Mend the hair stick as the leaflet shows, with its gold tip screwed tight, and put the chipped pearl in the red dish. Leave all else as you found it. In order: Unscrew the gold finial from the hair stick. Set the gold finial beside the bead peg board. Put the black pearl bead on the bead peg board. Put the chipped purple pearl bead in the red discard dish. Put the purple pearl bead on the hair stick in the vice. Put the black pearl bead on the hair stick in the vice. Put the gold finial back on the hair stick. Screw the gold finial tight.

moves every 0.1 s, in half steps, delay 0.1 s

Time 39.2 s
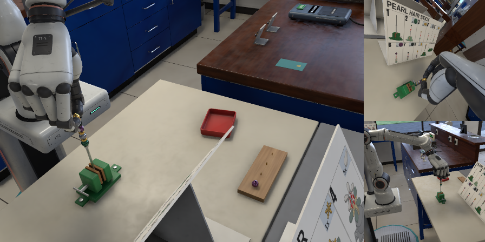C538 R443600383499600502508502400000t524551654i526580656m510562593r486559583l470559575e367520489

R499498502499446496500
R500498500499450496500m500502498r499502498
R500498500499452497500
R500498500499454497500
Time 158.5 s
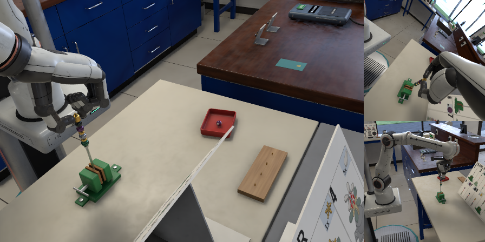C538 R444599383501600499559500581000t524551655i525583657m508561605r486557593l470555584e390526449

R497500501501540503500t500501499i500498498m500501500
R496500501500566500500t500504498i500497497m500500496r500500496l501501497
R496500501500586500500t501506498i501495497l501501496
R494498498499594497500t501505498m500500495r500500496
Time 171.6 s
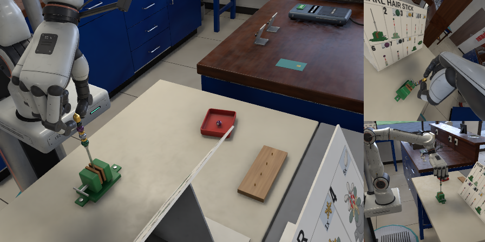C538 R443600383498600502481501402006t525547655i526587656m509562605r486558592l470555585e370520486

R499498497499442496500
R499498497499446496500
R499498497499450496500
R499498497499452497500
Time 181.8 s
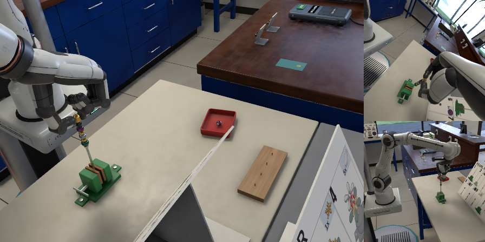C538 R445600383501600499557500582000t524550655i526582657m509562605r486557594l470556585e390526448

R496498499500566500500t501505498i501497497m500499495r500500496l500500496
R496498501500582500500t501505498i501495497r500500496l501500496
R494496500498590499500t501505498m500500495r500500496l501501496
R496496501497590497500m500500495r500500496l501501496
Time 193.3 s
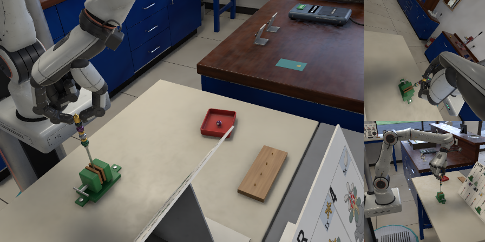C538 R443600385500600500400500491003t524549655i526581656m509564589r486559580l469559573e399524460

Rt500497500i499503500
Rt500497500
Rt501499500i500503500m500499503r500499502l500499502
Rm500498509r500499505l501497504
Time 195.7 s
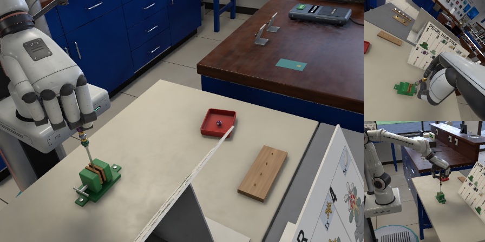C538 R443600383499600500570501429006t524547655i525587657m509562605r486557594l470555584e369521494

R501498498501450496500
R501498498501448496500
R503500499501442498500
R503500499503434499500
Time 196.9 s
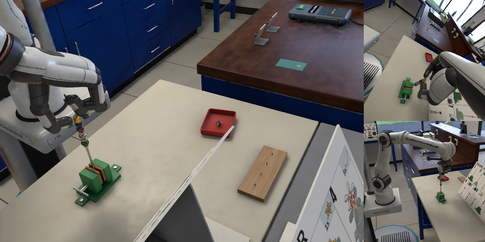C538 R444600383501600498569501572006t524547655i525587657m509562605r486557594l470555584e387524454

R502500501503480503500
Ri500495500
Rt500498500i501495500
R497500501502500501500i501495500
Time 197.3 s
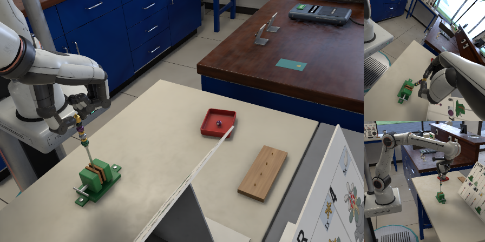C538 R444600383500600499557500582000t524550655i525582657m509562605r486557594l470555584e390526448

Rt500502498i500498498m500500499r500500499
Rt501507497i501495496m500500496r500500496l501501497
Rt502511495i502491494m500499495l501501496
Rt501510496m500500495r500500496
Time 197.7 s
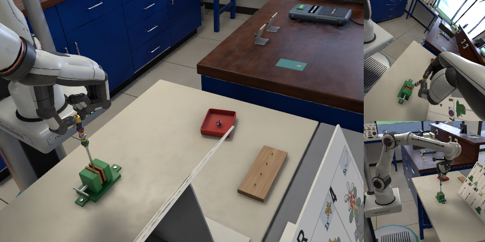C538 R444600383500600500557500582000t524551654i526580656m509562603r486557592l470556583e390526448

Rt501510496i502490495m500500495r500500496l501501496
Rm500500496r500500496
Rm500500496r500501496l500501497
Rm500500496r500501496l500501497
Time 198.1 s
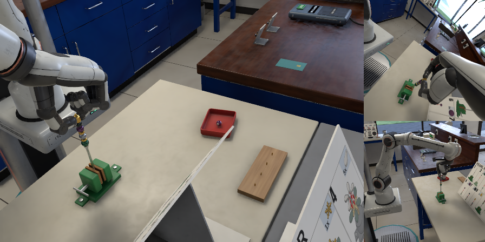C538 R444600383500600500557500582000t524552654i527580656m509562597r486557587l470557578e390526448

R499498502500512500500m500500496r499501496l500501497
R497496501500532500500m500500496r499501496l500501497
R497496501500554500500
R496498501498570499500m500501497r500502497l500501498
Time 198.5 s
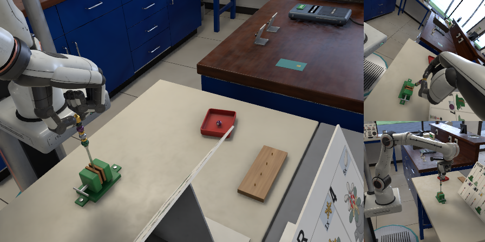C538 R444600383499600501570500571000t524552654i527580656m509562592r486558582l469558574e389525450

R496496501496578499500
R496496501496582499500m500502498r500502498
R496498501496582499500
R496498501496580499500
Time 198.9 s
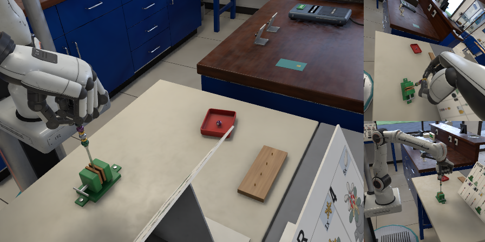C538 R444600383499600502598501521000t524552654i527580656m509564589r486560580l469559573e382521464

R496496501494576498500
R496496501494574498500
R497498501496568499500
R497498501496562499500
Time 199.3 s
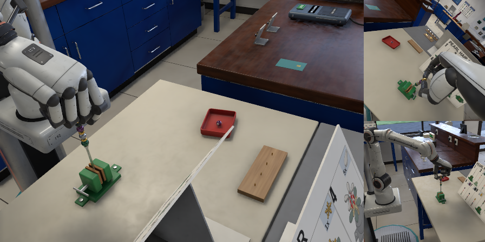C538 R443600383500600502593501465000t524552654i527580656m509564589r486560579l469559572e376519482

R497496501496554501500
R497498501496550501500
R497498501497548501500
R497498501497548501500
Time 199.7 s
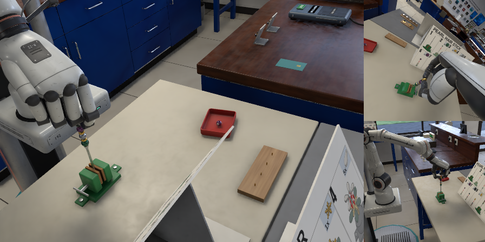C538 R443600383500600501568501427000t524552654i527580656m509564589r486560579l469559572e369521493

R497498501497546501500
R497498503497546501500t503510495i501491496r499501500
R497498501499546502500
R497498501499546502500
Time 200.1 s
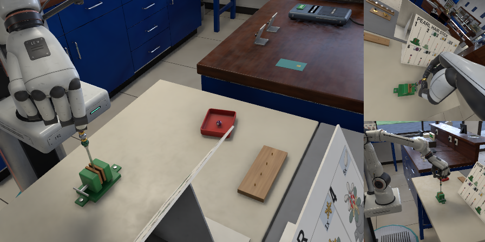C538 R443600383500600500543500410000t524552654i527580656m509564589r486561580l469559572e366521495

R499500504499550502500
R499500504499558502500
R499498502499564502500
R499498502499570502500
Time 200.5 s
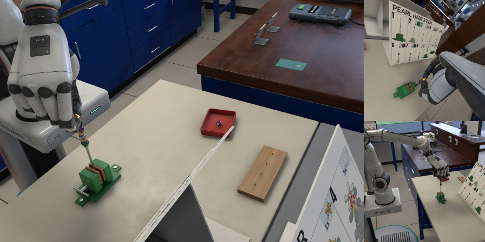C538 R442600383501600500503500400000t523552654i527580656m509564589r485561580l469559573e365521492

R501498503501576503500
R501498503501580503500
R502498501501580503500
R502498501503580503500
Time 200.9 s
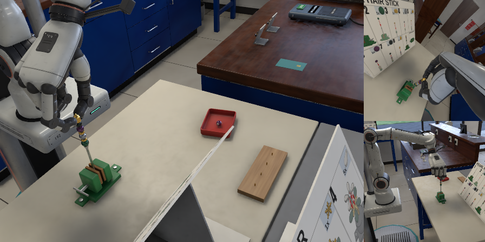C538 R442600384501600499448499415000t522552654i527579656m509564589r485561580l469559573e374519482

R502498501504580501500
R504498499504580501500t507511495
R503498499504578501500
R503498497504568501500
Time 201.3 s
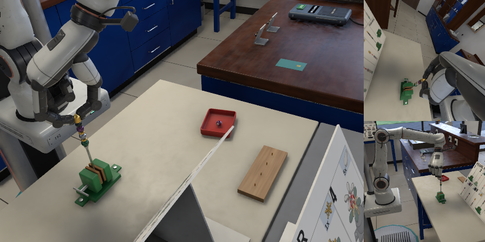C538 R442600385501600498409500459000t521552654i527578656m509564589r485561580l469559573e389521470

R503498497504554501500
R501498496504532501500
hold
hold
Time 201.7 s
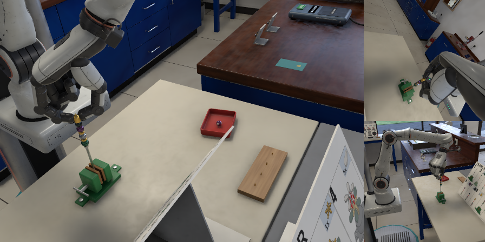C538 R443600385500600499400500491000t521552654i527578656m509564589r485561580l469559573e398524461

R498500499500500500500
Rt508511495i501493497
hold
R499498497
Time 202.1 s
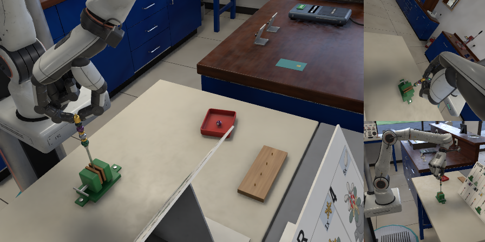C538 R443600386499600498400499491000t522552654i527578656m509564589r485561580l469559573e398524462

Rt507509495i501494497
Rt503504498i500497499
Rt499500500i500500499
Rt500499500i500501500
Rt501498500i500502500
Rt502498500i500502500
Rt501497500i500504500r501500500l499500500
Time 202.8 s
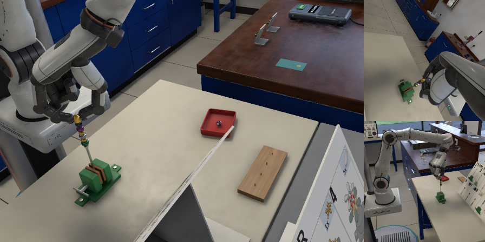C538 R443600385499600498400499491001t521550654i526580656m509564589r485561580l469559573e398524461

Rt502493501i499508500m500498507r501497504l500497504
Rt503492501m500497510r501495506l500498504
Rt502497500m499498512r500498509l501498508
Ri499501500m499500509r499499506l501500505
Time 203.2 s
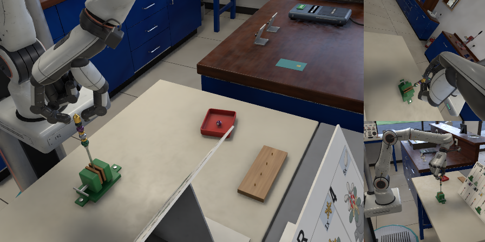C538 R443600385499600498400499492010t523543655i526588656m509562595r486558583l468557576e398524461

Rm500501506
Rt500501500r500500503l501500502
Rm500500502r500500503l501500502
Rr500500503l500500502
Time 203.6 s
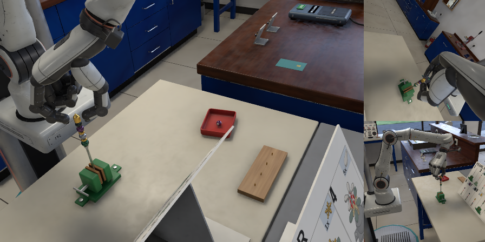C538 R443600385500600499400499492010t524544655i525589656m509562604r486557591l469557581e398524461

Rr500500503l500499502
Rr500500502
Rl501499501
R499494497503492499500l501500501
R497490495503482499500
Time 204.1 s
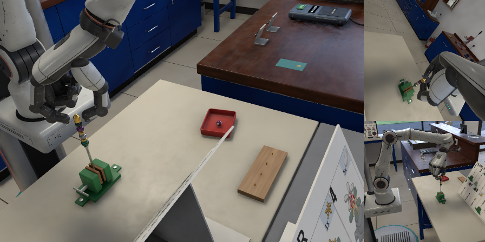C538 R443600385500600499400499491010t524544655i525589656m509561605r486557594l469556584e398524461

R497482497502476501500
R498478499500474500500
R497470501498474499500
R495464503498474499500
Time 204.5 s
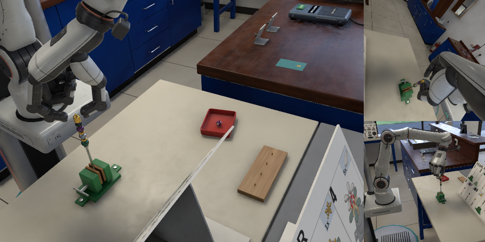C538 R443597384500600500403500475010t524544655i525589656m509561605r486557594l470556585e396523464

R485456508500474500500
R474450515500474500500
R460446525500474500500
R449446534500474500500
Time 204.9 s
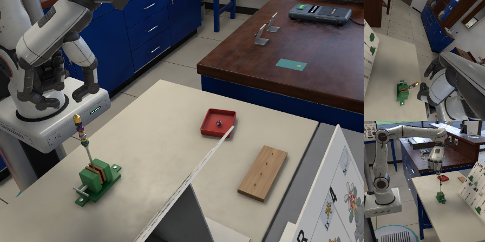C538 R440588386500600500410500457010t524544655i525589656m509561605r486557594l470556585e388520470

R444450534500474500500
R448454531500476500500
R458464524500476500500
R467472518499476502500
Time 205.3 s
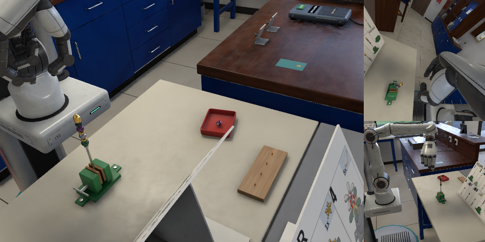C538 R429577393501600500420500440010t524544655i525589656m509561605r486557594l470556585e373519483

R477480513499474502500
R485488508500476500500
R492494504500484500500
hold
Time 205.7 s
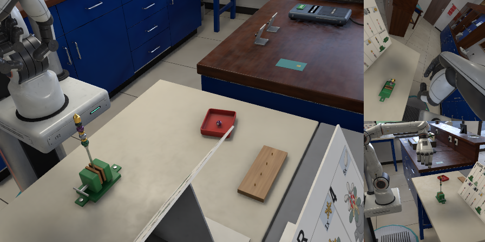C538 R424573396500600500433500425010t524544655i525589656m509561605r486557594l470556585e363521490

R500498500500498500500
hold
hold
hold
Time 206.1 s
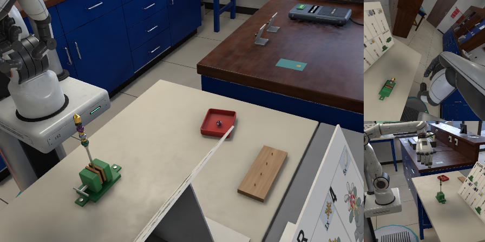C538 R424572396500600500436500423010t524544655i525589656m509561605r486557594l470556585e362521491

hold
hold
hold
hold
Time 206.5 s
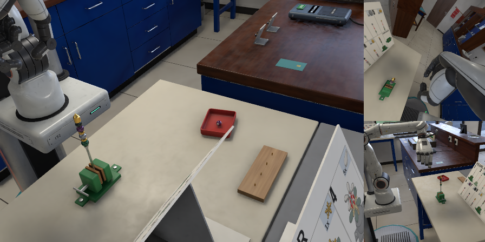C538 R424572396500600500436500423010t524544655i525589656m509561605r486557594l470556585e362521491

hold
hold
hold
hold
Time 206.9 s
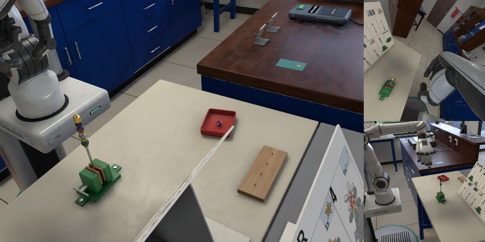C538 R424572396500600500436500423010t524544655i525589656m509561605r486557594l470556585e362521491

done
